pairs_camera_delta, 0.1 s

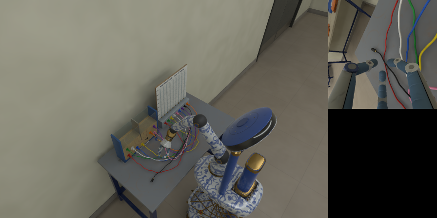R -29 381 1902, -43 89 15, 46 7 89, 27, tips 0 -21 146, 19 11 146, -18 11 147. Base. Camera 1768, -3 -69 -72

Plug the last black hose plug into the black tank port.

position x=-22 y=+47 z=-27 rotation rx=+0.5 ry=-3.7 rz=-5.5 grip=-1 thumb thumb_x=+0 thumb_y=+1 thumb_z=+0 index index_x=+0 index_y=+0 index_z=+0 middle middle_x=+0 middle_y=+1 middle_z=-1 | base forward=+0 left=+0 turn_left=+0.0
